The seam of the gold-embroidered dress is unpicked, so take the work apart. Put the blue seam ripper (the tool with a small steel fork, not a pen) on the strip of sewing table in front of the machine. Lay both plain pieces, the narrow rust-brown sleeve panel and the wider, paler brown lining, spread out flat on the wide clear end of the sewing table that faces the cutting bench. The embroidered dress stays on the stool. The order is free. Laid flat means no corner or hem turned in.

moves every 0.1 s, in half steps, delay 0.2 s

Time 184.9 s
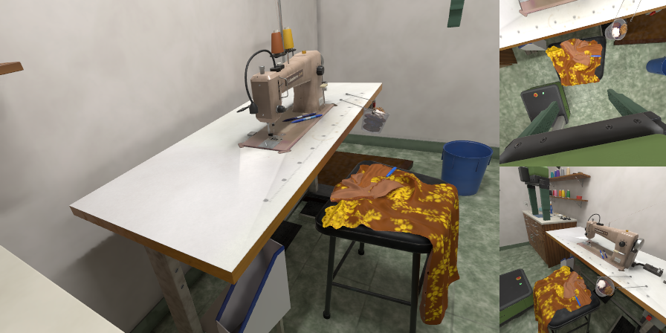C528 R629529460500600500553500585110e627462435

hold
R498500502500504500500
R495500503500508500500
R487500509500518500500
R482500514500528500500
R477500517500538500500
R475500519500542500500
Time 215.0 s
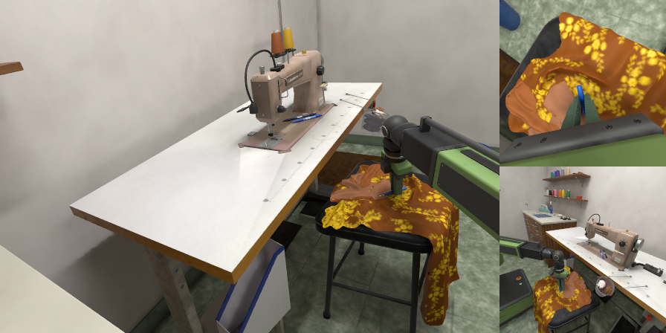C528 R610660471516597517509515402011e602595435

R475500487500518500500
R475500487500522500500
R475500489500520500500
R473500497498506500500
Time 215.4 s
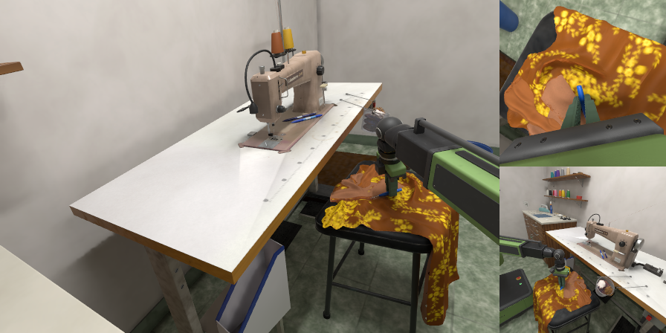C528 R606660470517597516504516401011e597595434

R475500505498494500500
R473500508500490500500
R471500506500492500500
R473500506500492500500
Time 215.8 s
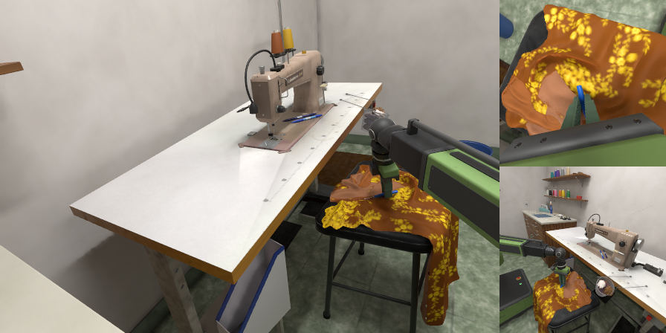C528 R601660469518597515499515401011e592595434

R475500507500488500500
R480500512500478500500
R483500518500470500500
R486500523500464500500
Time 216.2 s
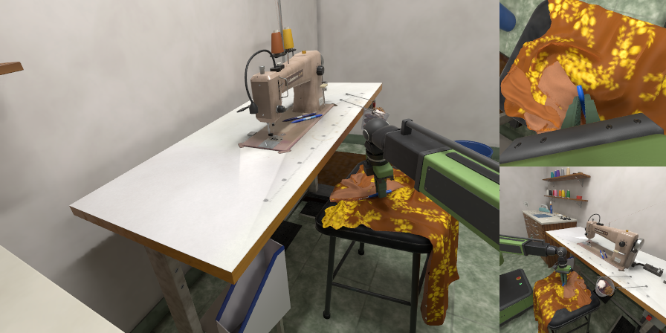C528 R597660470517597516504515401011e590595435

R484500524500460502500
R482500524500460502500
R482498522500460500500
R479498517500464500500
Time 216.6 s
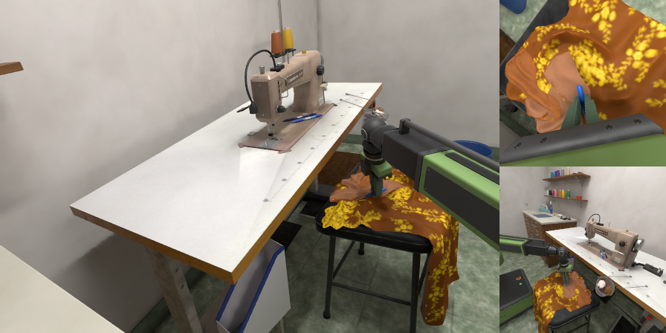C528 R594660474513597519526516405011e589595436

R478500511500470500500
R476500501
R476500495
R482500493500498500500
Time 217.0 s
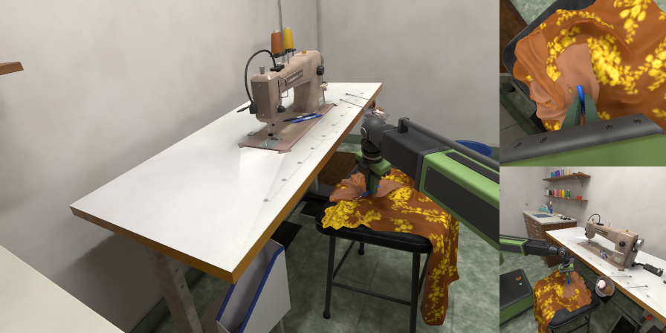C528 R590660476509597522544515412011e588595437

hold
hold
R500500500
hold
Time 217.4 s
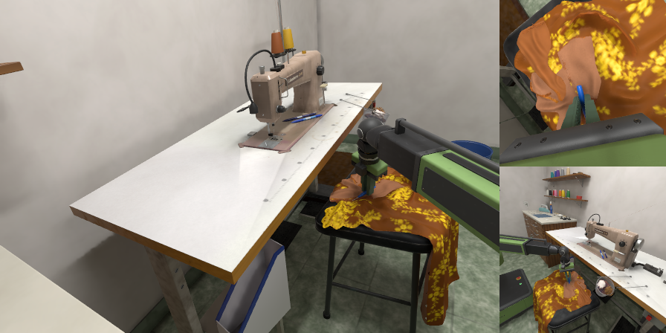C528 R587660475508597522546515413011e587594436

hold
R500496500
R500484500e502486498
R500472500e502474498
R500468500e502468498
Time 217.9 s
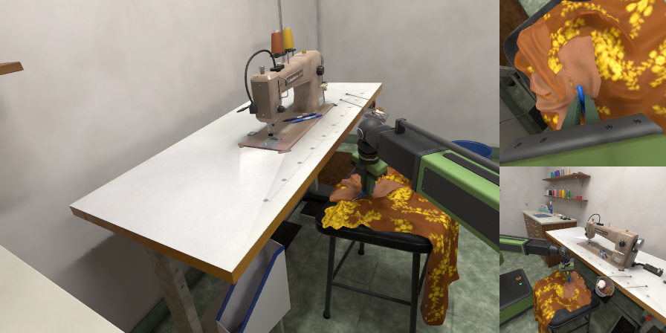C528 R587659475508597522546516413011e587594436

R500476500e502476498
hold
hold
hold
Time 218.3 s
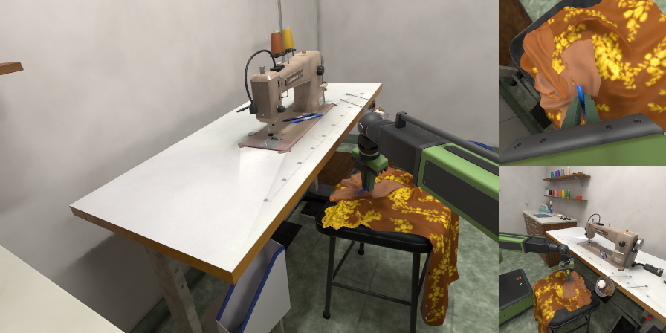C528 R587655475508597522546516413011e587589436

R517502515
R539502529496500499500
R565502550493500497500
R585502564489498496500
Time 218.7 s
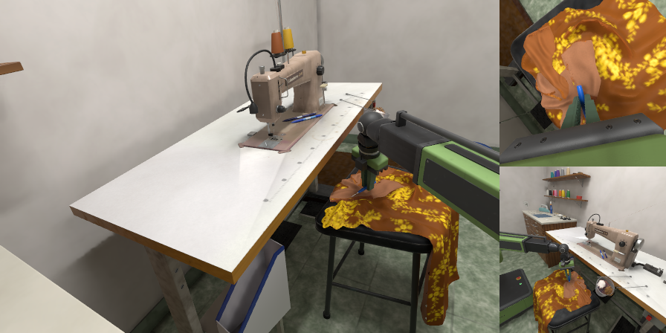C528 R589655476509597522546515413011e589590439

R597504574489498494500
R601504577489500494500
R602502579489500494500
R599500576489500494500
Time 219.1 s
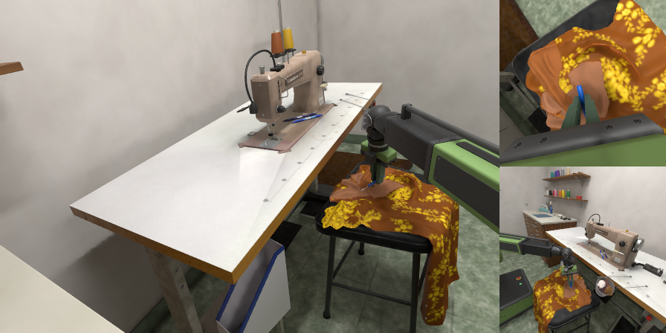C528 R603655487510598515547509412011e600590454

R585500566491500496500
R568500552493500495500
R541500532495500497500
hold
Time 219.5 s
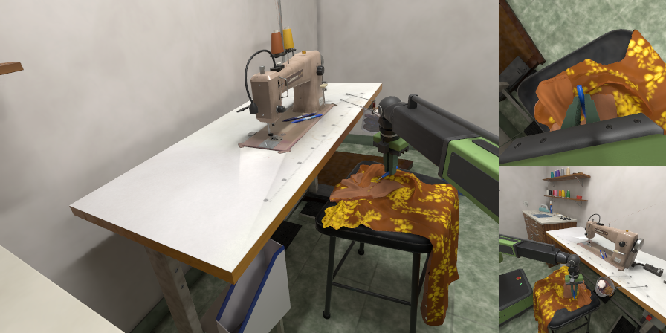C528 R619656499513599509547502412011e612590470

hold
hold
hold
R503500495500506500500
